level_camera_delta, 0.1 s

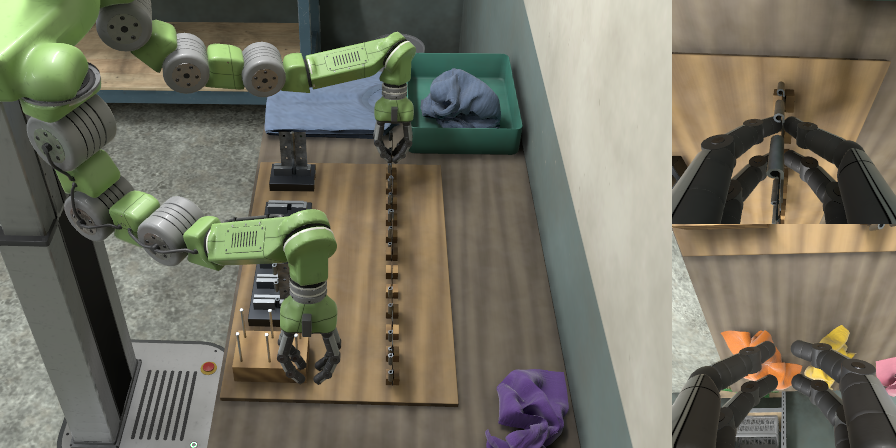R -62 1151 890, -1 97 -26, 100 0 -4, 13, tips 18 -15 146, 18 14 147, -18 15 147, -18 -14 147. L 117 1279 1637, -1 97 -26, 100 0 -4, 0, tips 18 6 147, 18 -9 147, -18 -7 147, -18 7 147. Base. Camera 1369, -1 68 74, 100 2 0

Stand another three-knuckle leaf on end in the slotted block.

R500500500500500500499t500501500i500500500m500499500r500500500 L499487500500500500501t500486492i500521488m500520488r500480488 B500500500
